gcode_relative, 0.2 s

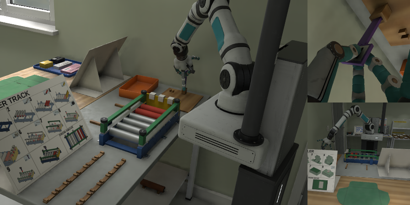R 553 -511 135, 9 -58 -81, 99 16 0, 2, tips 0 -8 146, 110 -36 132, 5 7 147, -6 7 147, -111 -36 130. Base. Camera -289 1046 756, 51 -75 -42, -81 -58 7

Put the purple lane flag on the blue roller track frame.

G91 G1 X0.0 Y0.2 Z3.3 A0.0 B0.0 C0.0 S25.4
